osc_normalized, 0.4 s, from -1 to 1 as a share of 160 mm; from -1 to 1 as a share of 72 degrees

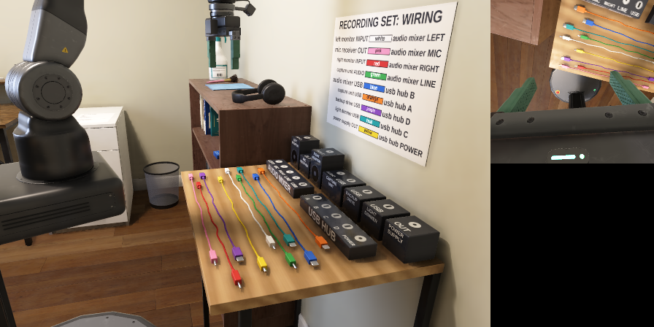R 508 26 1096, -1 -2 -100, 3 -100 2, 110. Base. Camera 19 -835 1153, 52 79 -34, 84 -55 0

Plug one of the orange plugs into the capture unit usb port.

[-0.010, -0.480, -0.016, -0.124, 0.073, 0.219, 0.39, 0.000, 0.000, 0.000]
